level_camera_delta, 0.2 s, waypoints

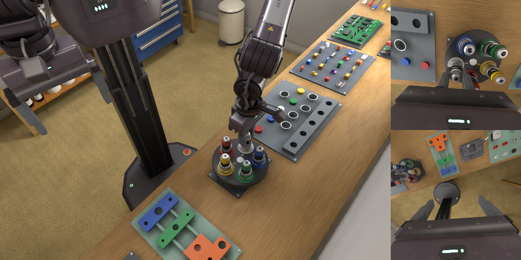R -250 323 336, 0 100 0, -83 0 -55, 110. L 87 638 497, 0 100 0, -68 0 -73, 27. Base. Camera 1581, -8 76 64, 99 10 0

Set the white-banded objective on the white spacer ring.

R500500500 L500504500500500500473 B500500500
